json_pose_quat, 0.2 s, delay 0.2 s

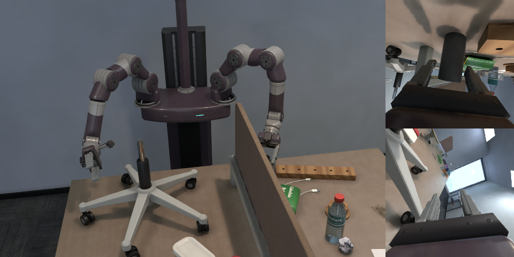R 639 -334 201, 97 24 -1, 6 -20 98, 50. L 408 344 79, 78 -32 -55, 39 92 1, 76. Base. Camera 2008 119 1146, -87 -4 -49, -2 100 -5
{"right": {"position": [0.639, -0.334, 0.201], "rotation": [0.372, 0.492, 0.511, 0.598], "gripper": 0.050}, "left": {"position": [0.408, 0.344, 0.079], "rotation": [0.468, 0.175, 0.861, -0.090], "gripper": 0.076}, "base": [0.000, 0.000, 0.000]}

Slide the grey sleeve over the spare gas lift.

{"right": {"position": [0.638, -0.334, 0.201], "rotation": [0.372, 0.492, 0.511, 0.599]}, "left": {"position": [0.421, 0.338, 0.069], "rotation": [0.469, 0.175, 0.861, -0.089]}}
